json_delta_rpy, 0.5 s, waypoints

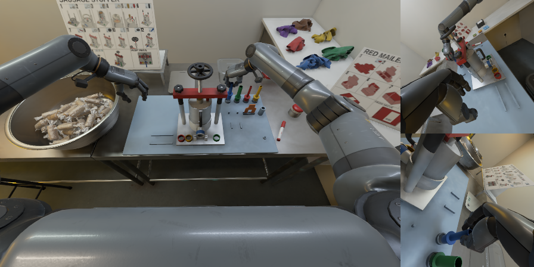R 738 -172 140, 24 -7 -97, 25 97 0, 9, tips 17 33 123, 25 59 124, 6 58 124, -13 41 58. L 549 258 233, 0 0 -100, -31 95 0, 42, tips 17 -17 123, 26 -77 124, 6 -76 124, -13 -41 66. Base. Head 0 58. Camera 119 0 654, 52 0 -85, -1 -100 0

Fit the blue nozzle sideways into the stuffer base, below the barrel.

{"right": {"position": {"x": -41.3, "y": -3.4, "z": 101.4}, "rotation": {"roll": -0.2, "pitch": -3.2, "yaw": 0.0}, "grip": 0.00, "thumb": {"thumb_x": 1.7, "thumb_y": 17.0, "thumb_z": -5.9}, "index": {"index_x": -1.0, "index_y": -9.1, "index_z": -3.0}, "middle": {"middle_x": 0.0, "middle_y": -7.0, "middle_z": -3.0}, "ring": {"ring_x": 0.0, "ring_y": 1.0, "ring_z": -2.0}}, "left": {"position": {"x": -0.3, "y": -0.1, "z": 0.2}, "thumb": {"thumb_x": -0.1, "thumb_y": -0.3, "thumb_z": 0.0}, "index": {"index_x": 0.3, "index_y": -0.5, "index_z": 0.0}, "middle": {"middle_x": 0.0, "middle_y": 0.3, "middle_z": 0.0}, "ring": {"ring_x": -0.2, "ring_y": -0.2, "ring_z": -0.6}}}
